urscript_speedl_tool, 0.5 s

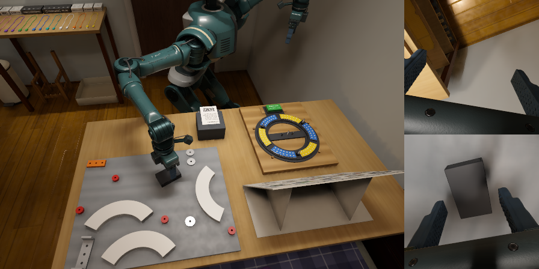R -116 717 451, 0 100 0, 55 0 -83, 67. L 442 526 1100, 0 100 0, 44 0 90, 110. Base. Camera 792, 1 76 65, 100 -1 0

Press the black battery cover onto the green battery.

speedl(in_tool([-0.004, -0.003, 0.077, 0.00, 0.00, -0.02]), a=5) # right
rq_move(100) # right
speedl(in_tool([0.000, 0.000, 0.000, 0.00, 0.00, 0.00]), a=5) # left
rq_move(0) # left
set_base([0.000, 0.000, 0.000])
